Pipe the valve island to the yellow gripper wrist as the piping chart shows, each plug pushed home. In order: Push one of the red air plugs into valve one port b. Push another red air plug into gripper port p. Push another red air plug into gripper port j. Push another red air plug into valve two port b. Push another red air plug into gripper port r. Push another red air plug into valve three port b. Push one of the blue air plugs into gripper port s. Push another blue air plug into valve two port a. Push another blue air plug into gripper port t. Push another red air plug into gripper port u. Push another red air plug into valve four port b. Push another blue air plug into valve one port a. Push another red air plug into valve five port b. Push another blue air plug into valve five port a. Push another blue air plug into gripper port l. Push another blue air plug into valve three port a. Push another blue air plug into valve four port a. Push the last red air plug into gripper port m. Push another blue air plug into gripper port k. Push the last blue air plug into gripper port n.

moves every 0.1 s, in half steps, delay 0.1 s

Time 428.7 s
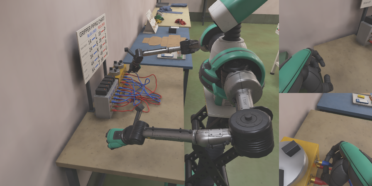C532 R482680614451587494527522594000t515535606i519557608m507545563r490543556l478542551e582619591 L480660415511587549598500479012t518472606i517433608m506457574r490460566l478461560e569590350

R480496504500504502500
R473496505500506502500
R468496504
R470494504500502502500
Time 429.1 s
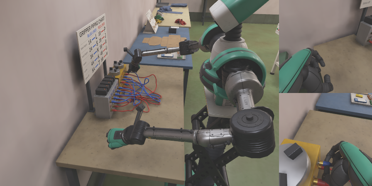C532 R479680615450587496531522593000t512536605i519557608m507545563r490543556l478542551e579620589 L481660415511587549598500479012t518472606i517433608m506457574r490460566l478461560e569590350

Rt508521487i505480486
R490496502500498502500
R500496500500494502500
R504496499500494500500
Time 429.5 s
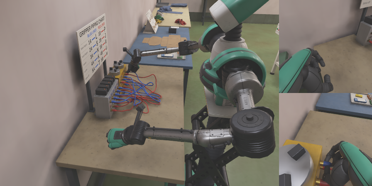C532 R479680615450586495530522593000t512536605i518557608m507545563r490543556l478542551e580620589 L481660415511587549598500479012t518472606i517433608m506457574r490460566l478461560e569590350

R504496499500494500500
R504496497
hold
hold
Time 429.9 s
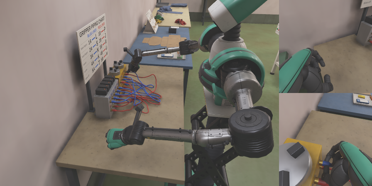C532 R479680614450586494527522594000t514536606i518557608m507545563r490543556l478542551e581620590 L480660415511587549598500479012t518472606i517433608m506457574r490460566l478461560e569590350

hold
hold
hold
hold
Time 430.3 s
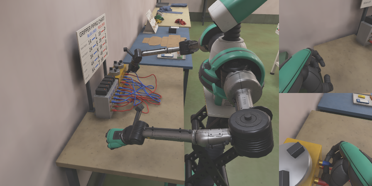C532 R479680614450586494527522594000t514536606i518557608m507545563r490543556l478542551e581620590 L480660415511587549598500479012t518472606i517433608m506457574r490460566l478461560e569590350

Rt504513494i503487493
Rt500501500i500498500
Rt500499500i500501500
Rt500499499i500501499
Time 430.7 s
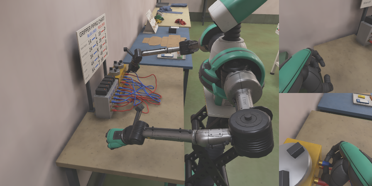C532 R480680614450586494527522594004t514533606i518559609m507545563r490543556l478542551e581620590 L480660415511587549598500479012t518472606i517433608m506457574r490460566l478461560e569590350

R500500502t500498499i500501499
R500500502t500497500i500502499
Rt501495500i499506499m500499504r500499502l500499501
Rt503495500m500498507r500498506l500499503
Rt503497500i500503500m500499509r500499504l500499503
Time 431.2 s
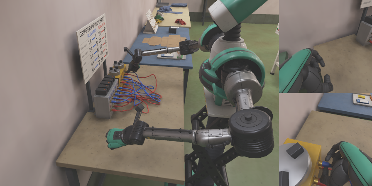C532 R480680615450586494527522594011t516528606i518565608m507543568r490542560l478541553e581620590 L480660415511587549598500479012t518472606i517433608m506457574r490460566l478461560e569590350

Rr500498506l501498506
Rt501501500m500501504r500499505
R502498500t501502500m500500502r500498503l500500503
R504496499500498500500m500500502r500500502l500500502
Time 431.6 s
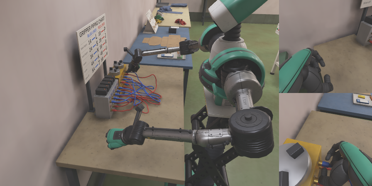C532 R480680614450586494527522594011t517528606i518564608m507543573r490540565l478539558e581620590 L480660415511587549598500479012t518472606i517433608m506457574r490460566l478461560e569590350

R512490498500494502500
R522480496501486504500e538478525
R538468497502478508500r500500501
R553456488504472507500t499495500i499505499
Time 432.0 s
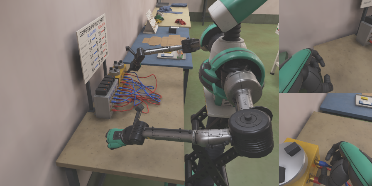C532 R484676614448585490518522596009t518529606i518564608m507543574r490540566l478539559e589616595 L480660415511587549598500479012t518472606i517433608m506457574r490460566l478461560e569590350

R564446473505466507500t499490500i499511499
R566440452507464505500t498487503i498515503
R563442428510468500500t497484509i498514508
R558444413514472497500i498510508
